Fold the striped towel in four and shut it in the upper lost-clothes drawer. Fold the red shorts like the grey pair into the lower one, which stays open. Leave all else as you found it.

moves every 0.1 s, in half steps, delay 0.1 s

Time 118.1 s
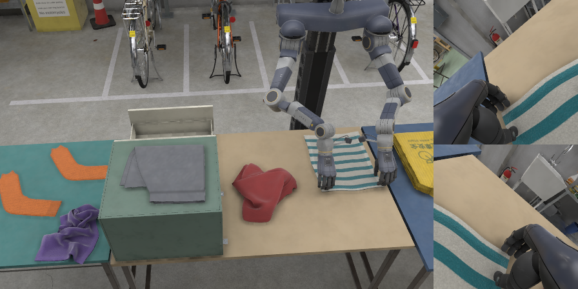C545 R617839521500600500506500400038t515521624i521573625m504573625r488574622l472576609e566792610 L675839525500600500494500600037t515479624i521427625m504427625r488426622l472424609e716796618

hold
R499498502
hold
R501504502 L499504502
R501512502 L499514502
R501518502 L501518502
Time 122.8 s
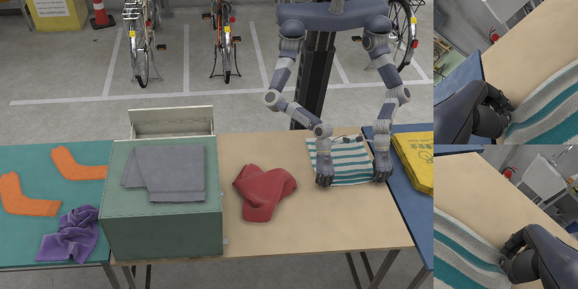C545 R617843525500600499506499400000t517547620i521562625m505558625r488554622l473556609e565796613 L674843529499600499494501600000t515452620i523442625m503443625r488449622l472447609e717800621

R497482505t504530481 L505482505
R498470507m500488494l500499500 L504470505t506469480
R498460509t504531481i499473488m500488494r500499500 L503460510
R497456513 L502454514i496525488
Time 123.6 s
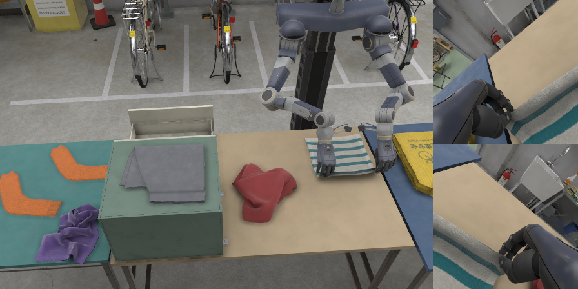C545 R617828529500600500506500400000t518546621i522561626m505558625r488553622l472555609e561792612 L674828533500600499494501600000t515452620i523442626m503443625r488449622l472447609e721797620

R499480511e495488495 L501478510
Rt503532480l500499500
Ri497472488 L501500502
Rr500499500
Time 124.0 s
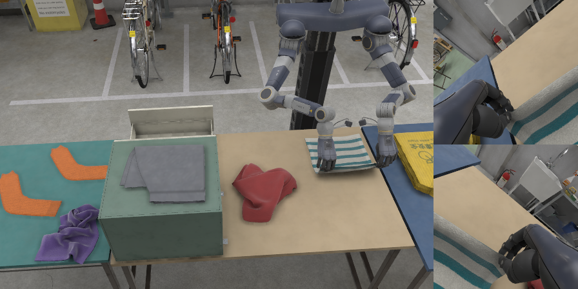C545 R617824531500600500506500400000t518547621i522561626m504558625r488553622l472554609e559790611 L674824535500600500494500600000t515452620i523442626m503443625r488450622l472447609e722795620

R499498502
Ri498471487m501487494
R499496504t504533479 L501498504
R499492511498500501500i498471487 L501492510
R497486518l500499500 L501486518498500499500
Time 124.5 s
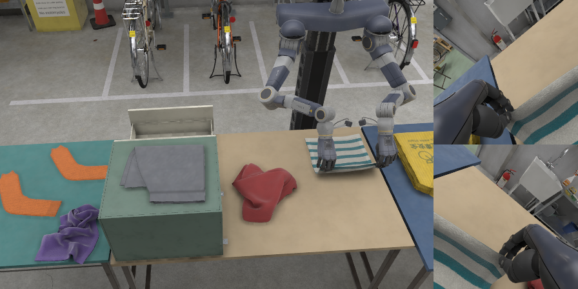C545 R617824531500600500506500400000t517546621i520562626m505557625r488552622l472554609e559790611 L674824535500600500494500600000t515452620i523442626m503443625r488450622l472447609e722795620

R495480528496500501500r500499500 L500480529496500499500
R496476537494500500500 L498476536494500500500
R496476545494500500500 L497474542494500500500
R495478549494500500500 L498476546494500500500
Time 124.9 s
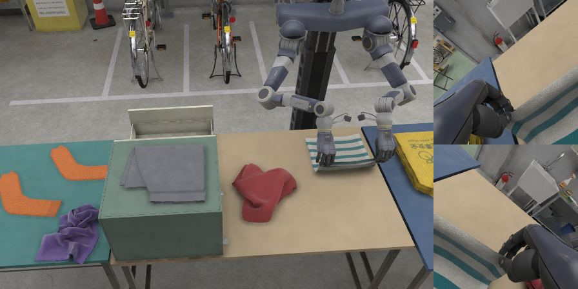C545 R616820537500600496506496400000t518547621i522562627m505558626r488551622l472553609e555792615 L674820541500600496494504600000t515452620i523442626m503443625r488450622l472447609e724798624

R495482549494500500500 L499482550494500500500e516512520
R495484551494500500500e481510520 L499486550494500500500
R496488553492502500500e482512524 L498490552493500498500
R494490554492502500500e483518528 L497492555493500498500
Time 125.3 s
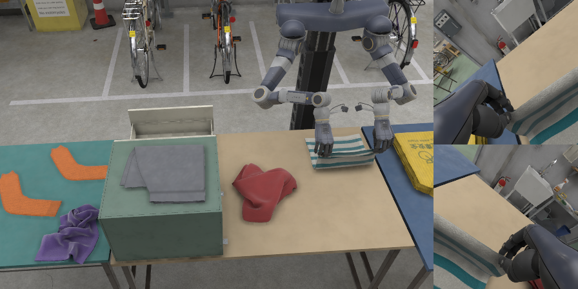C545 R616816547501600492506492401000t518547621i522562627m505558626r488551622l472553609e552795619 L674816550500600491494509599000t515452620i523442626m503443625r488450622l472447609e727800627

R495494555492500500500m500486493e485520529 L497494555494500500500
R495496555492500500500 L498496552492500500500
R496502553492500500500 L498502552491500498500
R496508553492500500500 L498508552491500498500
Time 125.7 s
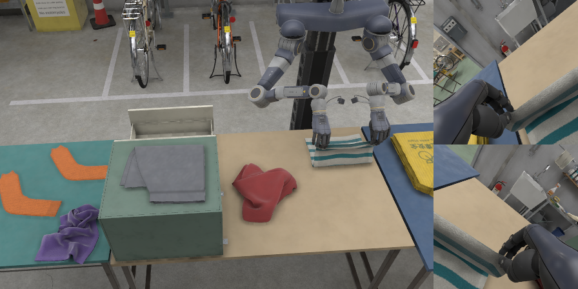C545 R615815558501599485506485401000t518547621i522562627m505558626r488551622l472553609e549799625 L673815561501599485494515599000t515452620i523442626m503443625r488450622l472447609e729805634

R495514551492500500500 L500516552494500500500
R495520551492500500500e488526547 L499520550494500500500
R495524551492500500500 L499524550491500498500e501530558
R495526549492500500500 L497526549491500498500e499528563
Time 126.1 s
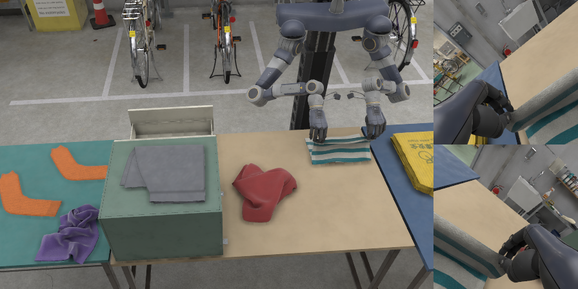C545 R614818569501598479506479402000t518547621i522562627m505558626r488551622l472553609e546806635 L672818572501598479494521598000t515452620i523442626m503443625r488450622l472447609e729812645

R496526547494500500500 L498528546493500498500e497526565
R496526545494500500500 L498528546494500500500e499520565
R496528545494500500500 L498528544496500499500
R497530542 L499530542496500499500
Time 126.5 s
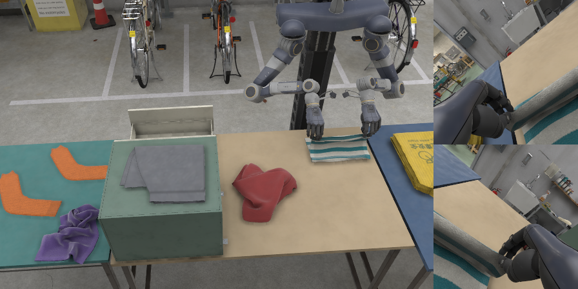C545 R614824578501596473506473404000t518547621i522562627m505558626r488551622l472553609e544810647 L672824582502596473495527596000t515452620i523442626m503443625r488450622l472447609e729818659

R498530538496500499500 L500530537496500499500
R497526534 L498528532
R497520526498500501500 L499522525498500499500
R498514517498500501500 L500516516
